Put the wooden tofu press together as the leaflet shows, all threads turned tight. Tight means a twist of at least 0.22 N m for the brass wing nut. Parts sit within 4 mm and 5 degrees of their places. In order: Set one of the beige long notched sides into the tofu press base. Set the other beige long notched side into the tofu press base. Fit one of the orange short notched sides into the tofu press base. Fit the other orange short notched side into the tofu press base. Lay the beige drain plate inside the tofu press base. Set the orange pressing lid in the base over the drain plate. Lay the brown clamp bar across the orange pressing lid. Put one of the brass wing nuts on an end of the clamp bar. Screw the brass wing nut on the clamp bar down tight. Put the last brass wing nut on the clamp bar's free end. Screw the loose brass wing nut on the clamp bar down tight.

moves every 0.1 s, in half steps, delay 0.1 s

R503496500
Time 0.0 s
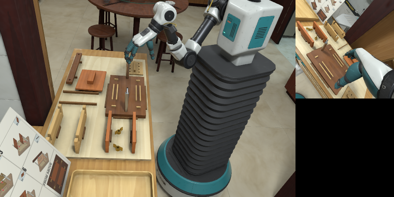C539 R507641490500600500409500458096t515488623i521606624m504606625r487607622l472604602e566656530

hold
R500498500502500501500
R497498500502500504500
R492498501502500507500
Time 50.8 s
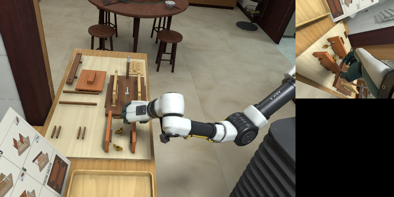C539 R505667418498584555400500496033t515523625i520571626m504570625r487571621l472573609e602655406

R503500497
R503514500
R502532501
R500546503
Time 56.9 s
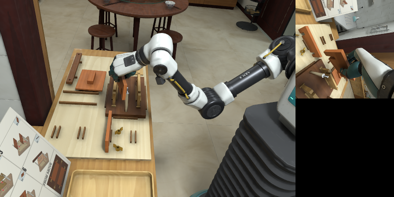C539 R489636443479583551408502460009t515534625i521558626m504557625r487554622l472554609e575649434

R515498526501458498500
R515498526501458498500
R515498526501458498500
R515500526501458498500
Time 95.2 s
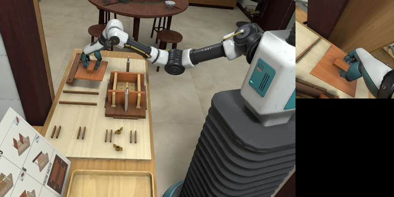C539 R451661501499600500400499499026t516528623i520568625m504568625r487568621l473567609e549646497

R563466414497498497500
R577482419496498499500
R590484432496498499500
R603486457496498499500
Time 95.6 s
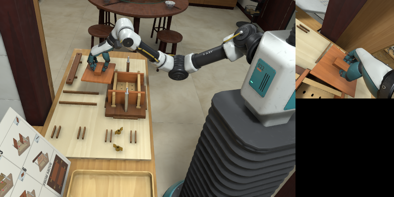C539 R463657487499600499400499498025t516528623i520568625m504568625r487568621l473567609e553651496

R610486476
R610488494496498499500
R605488500
R585498502
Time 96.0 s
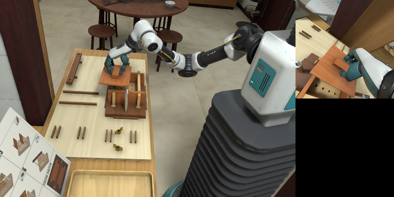C539 R483655483499600496400499497025t516528623i520568625m504568625r487568621l473567609e566655508

R559510498
R530512496497498497500
hold
Rt499515496
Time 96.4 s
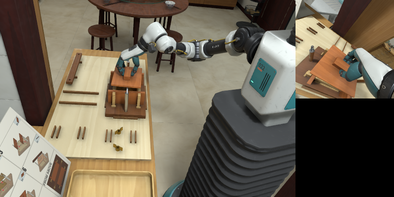C539 R494657484500600495400500496025t516528623i520568625m504568625r487568621l473567609e578643529

hold
hold
hold
R500494497503494500500
R500492497506490500500
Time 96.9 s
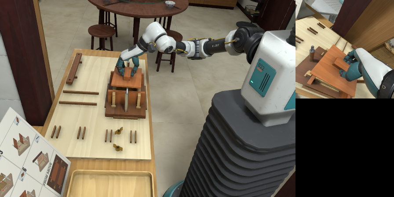C539 R494657484500600495400500496026t516528624i520568625m504568625r487568621l473567609e578643529

R500500497
R501508496
R503514497
R501512498
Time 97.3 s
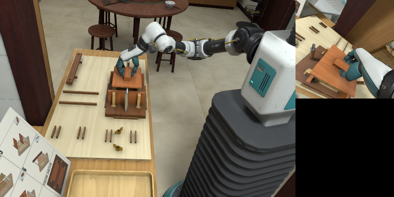C539 R494658484501600497400500492026t516528624i520568625m504568625r487568621l473567609e578644529

R500508503
R499504507502500501500t498515495i501491498
R499500504507500501500
R501504496510500501500
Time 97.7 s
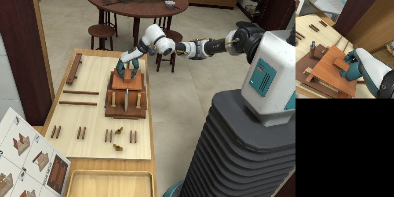C539 R494660485500600497400500492025t516528624i520568625m504568625r487568621l473567609e580643530

R501512490
R501516490506500500500
hold
R502500494
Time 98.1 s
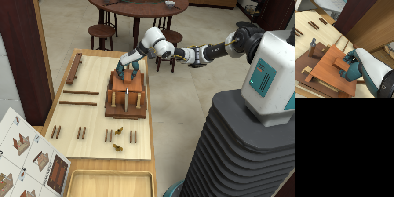C539 R494663484500600503400501492026t515528623i521568625m504568625r487568621l473567609e579653521

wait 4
R500498497t499511497i499494499r500499500
Rt500504499i500498499m500499499
Rt500499500i500501500m500501500r500501500l500501500
Rt500497500i501503500m500504500r500503500l500504500
Rt500497500i500504500m500504500r500504500
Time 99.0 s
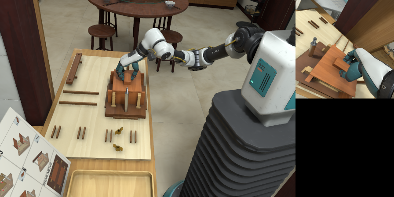C539 R494663484500600503400500492028t515526624i521569625m504569625r487569622l473567609e579653521

Rl500503500
hold
Rl500501500
R503496497
R503482497i500501500
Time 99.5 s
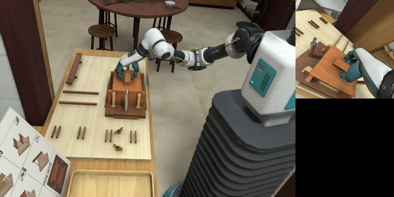C539 R494663484500600503400501492034t515524624i521572625m504573625r487572622l473571609e579653521

R501466496t500495500i500504500m500503500r500504500l500508500
R498446496i500503500
R500440497t500495501i500502501r500504500
R500444497t500497501
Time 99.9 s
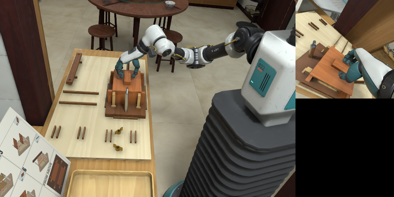C539 R494658484500600503400501492040t515521624i521575625m504575625r487575622l473577609e577651522

R501458496m500501500
R501474496t500499500
Ri500501500
hold
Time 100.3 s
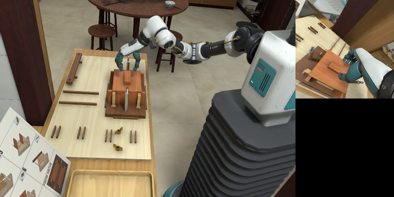C539 R494650484500600503400501492044t515518624i521576626m504576625r487577622l473579609e573646524

hold
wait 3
R498498493
hold
hold
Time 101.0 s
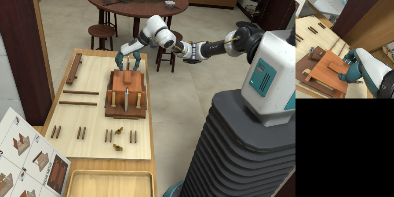C539 R494650484500600503400501492044t515517624i521577626m504576625r487577622l473579609e572646524

hold
hold
B499497503
B496493509
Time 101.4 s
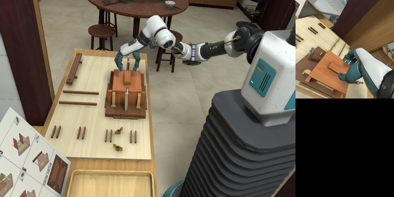C539 R493650484500600503400501492044t515517624i521577626m504576625r487577622l473579609e572647522

B493488515
B490483521
B488477527
B485473533
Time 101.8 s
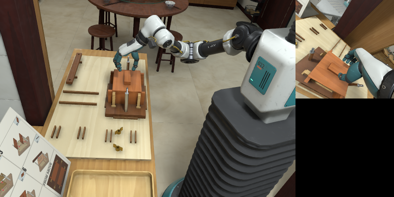C539 R492650483500600503401501486044t515517624i521577626m504576625r487577622l473579609e568646527

B483469538
R501496498 B481466541
B480463544
B480462547
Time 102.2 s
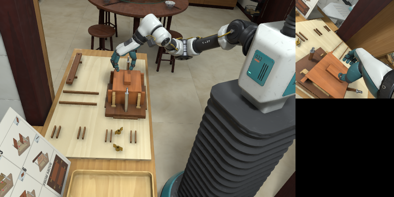C539 R489650483500600503403501475044t515517624i521577626m504576625r487577622l473579609e560647535

B479460549
B479460548
B479460548
B479461548
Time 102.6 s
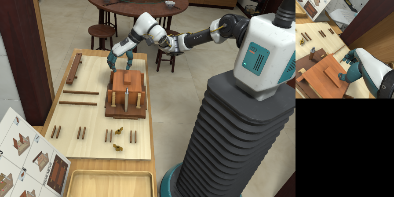C539 R486650482500600503407501463044t515517624i521577626m504576625r487577622l473579609e551647541

B480462546
B481464542
B483468539
B485472534
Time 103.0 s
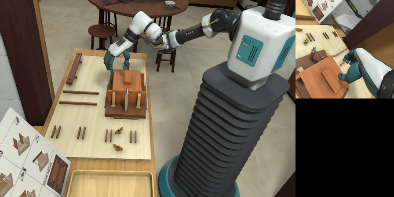C539 R482650481499600503413501452044t515517624i521577626m504576625r487577622l473579609e539647547

B487476530
B489480524
B492486517
B495491511
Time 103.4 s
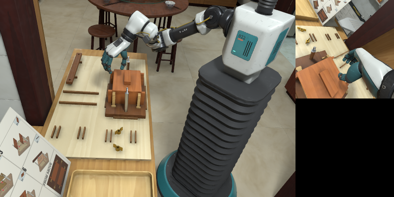C539 R480650480499600503417501444044t515517624i521577626m504576625r487577622l473579609e530647551

hold
hold
hold
R480504504500504500500
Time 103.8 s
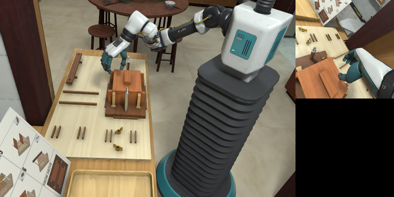C539 R480650479499600503417501444044t515517624i521577626m504576625r487577622l473579609e529647551

R454514516500510500500
R428524528500516500500
R413528534499518502500
R405530537499520502500
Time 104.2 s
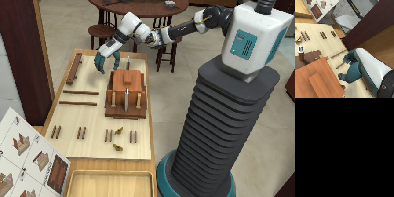C539 R468654484499600503413501451045t515517624i521577626m504576625r487577622l473579609e528644554

R405532540499520502500
R410532544499520502500
R412534551499522502500
R415534559499522502500
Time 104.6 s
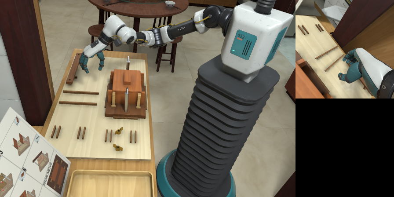C539 R449661492500600502407501463045t515517624i521577626m504576625r487577622l473579609e527643552

R421534567499522502500
R429532573499522502500
R434532580499522502500
R443532585499522502500
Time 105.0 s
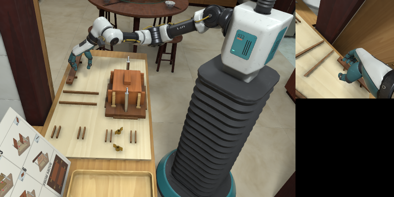C539 R436668505500600501403501476045t515517624i521577626m504576625r487577622l473579609e525642552

R449532590500520503500
R453530592502520501500
R457530587500520500500
R464522572499516502500
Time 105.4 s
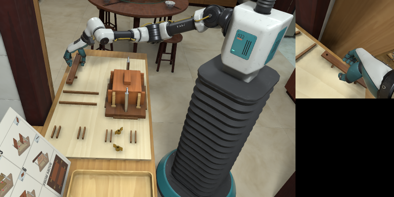C539 R424675524501600500400501491045t515517624i521577626m504576625r487577622l473579609e524638554

R476516553500512503500
R488506529
hold
hold
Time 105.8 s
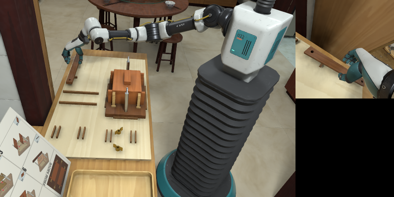C539 R420678532500600500400500497045t515517624i521577626m504576625r487577622l473579609e523637554

R504496498500500500500
hold
R502506501
R502526504
R502538504t500503500i500498500r500497500l500497500
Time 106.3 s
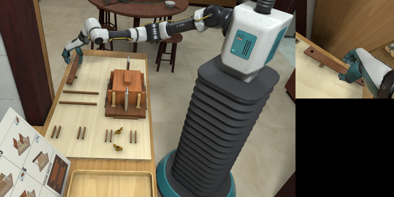C539 R420679532500600500400500496045t515517624i521577626m504576625r487577622l473579609e523637554

R503540503t501506499i500496499m500499500
R503528500t500502500i500498500m500500501
Rt500505499i500497499m500498500
Rt500500501i500499500m501500500
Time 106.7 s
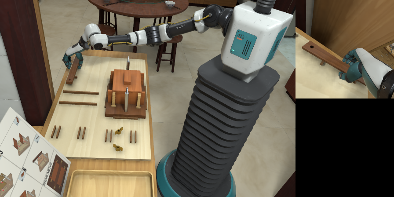C539 R420687532500600500400500496039t515521624i521574625m504576625r487574622l473576609e524640551

Rt500505500i500497500m500499500
Rt500503500i500497500m500495500r500495500l500495500
Rt500504500i500496500m500495500
Rt500503500i500496500m500495500r500495500l500495500
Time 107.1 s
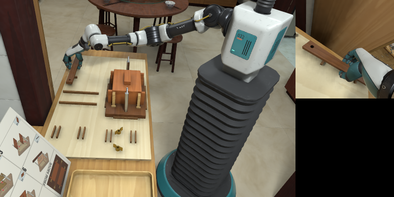C539 R420687532500600500400500496031t515525624i521570625m504572625r487570622l473572609e524640551

Rt500503500i500496500m500495500r500495500l500495500
Rt500499500i500496500m500495500r500495500l500495500
Ri500501500m500495500r500499500l500495500
Rt500501500i499500500m500499500r500499500
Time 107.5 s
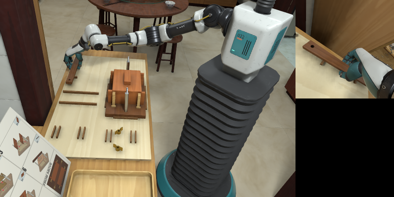C539 R420687532500600500400500496028t515524625i521567625m504567625r487567622l473567609e524640551

Rt500508499i500498500r500499500
R504484498t500509498
R504464498i500497499m500499499l500499500
R503434500t500507499i500496499m500497499r501497499l500498500
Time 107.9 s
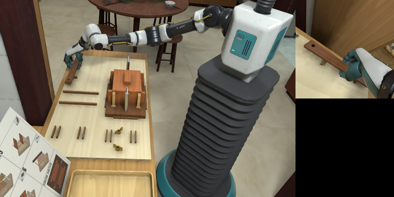C539 R420684532500600500400500497027t516526624i521568626m504568626r487567622l473565609e524640552

R503408500t500506499i500495499
R503390500
R503386500i500496499r500499500
R503388500
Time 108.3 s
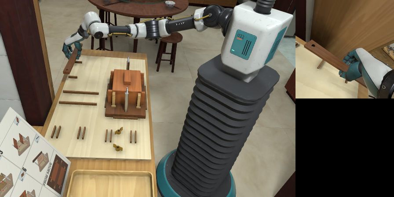C539 R420666532500600500400500497027t516526625i521567626m504567625r488566622l473563609e521632556

R503390500501498498500
R503402500
R504422498
R506450500
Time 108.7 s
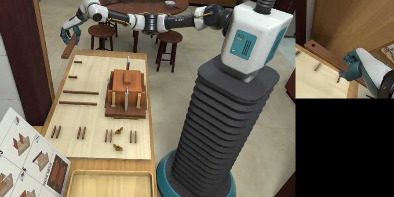C539 R420647532500600501400500496027t516526625i521567625m504567625r487566622l473563609e518626555

hold
R504490501
R503496500
hold
